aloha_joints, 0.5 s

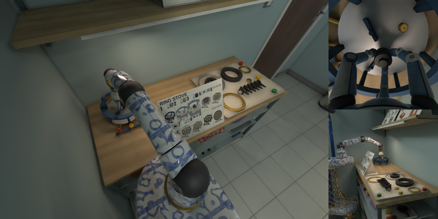R joints -11 69 -5 48 5 63 30, 685 96 861, 0 0 -100, 92 -40 -1, 34, tips 0 -25 146, 20 11 147, -21 17 147. Torso joints 581. Base. Camera 8 118 1599, 55 -28 -79, -46 -89 0
[-0.185, 1.205, -0.087, 0.840, 0.096, 1.102, 0.521, 0.24, 0.000, -0.025, 0.146, 0.020, 0.011, 0.147, -0.021, 0.017, 0.147, 0.581, 0.000, 0.000, 0.000]

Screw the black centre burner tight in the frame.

[-0.265, 1.225, -0.288, 0.827, 0.298, 1.130, 1.573, 0.14, 0.000, -0.007, 0.138, -0.005, -0.001, 0.132, 0.002, -0.002, 0.133, 0.582, 0.000, 0.000, 0.000]
